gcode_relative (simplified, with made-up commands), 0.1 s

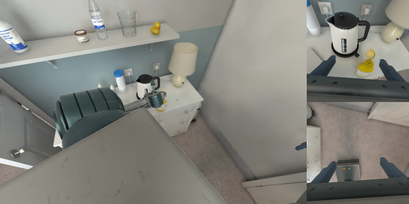R 724 -239 1085, 0 0 -100, 0 -100 0, 110. L 434 512 1017, 45 64 -63, 85 -52 8, 110. Camera 98 64 1621, 37 51 -78, 81 -58 0

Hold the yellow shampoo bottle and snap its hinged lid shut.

T2 G91 G1 X2.5 Y-11.5 Z-16.0 A1.5 B-0.3 C-0.9 S110.0
